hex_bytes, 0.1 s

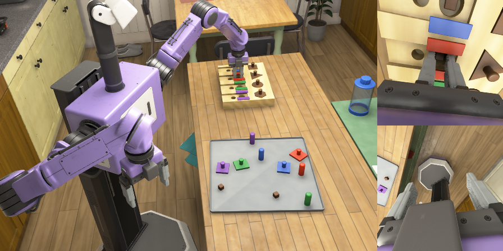R -163 742 678, 0 100 0, -77 0 -63, 94. L 167 1034 1676, 0 100 0, 100 0 1, 21. Base. Camera 1082, -5 62 78, 100 8 0

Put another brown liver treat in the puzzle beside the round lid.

8008008008008008000007DF7F5777800800800AC7800800800
